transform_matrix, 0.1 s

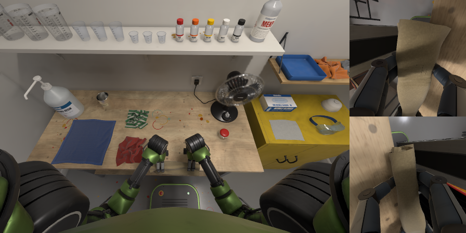R 260 -91 948, -56 2 -83, -83 3 56, 9, tips 0 -20 144, 12 6 146, -12 6 146. L 250 78 954, -56 1 -83, 83 -2 -56, 26, tips 0 41 145, 12 -2 146, -12 -1 146. Base. Head 0 58. Camera 101 0 1770, 53 0 -85, 0 -100 0
right matrix: -0.042 -0.829 -0.558 0.260 -0.999 0.034 0.025 -0.091 -0.001 0.559 -0.829 0.948; gripper: 0.009; thumb: 0.000 -0.020 0.144; index: 0.012 0.006 0.146; middle: -0.012 0.006 0.146
left matrix: 0.025 0.828 -0.560 0.250 1.000 -0.023 0.012 0.078 -0.003 -0.560 -0.828 0.954; gripper: 0.026; thumb: 0.000 0.041 0.145; index: 0.012 -0.002 0.146; middle: -0.012 -0.001 0.146
base: 0.000 0.000 0.000
head: 0.001 1.013

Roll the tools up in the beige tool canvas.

right matrix: -0.042 -0.828 -0.559 0.262 -0.999 0.034 0.025 -0.091 -0.001 0.560 -0.829 0.948; gripper: 0.000; thumb: 0.000 -0.013 0.142; index: 0.012 0.000 0.143; middle: -0.012 -0.001 0.143
left matrix: 0.028 0.829 -0.559 0.252 1.000 -0.026 0.012 0.078 -0.005 -0.559 -0.829 0.955; gripper: 0.011; thumb: 0.000 0.031 0.144; index: 0.012 0.004 0.143; middle: -0.012 0.004 0.143
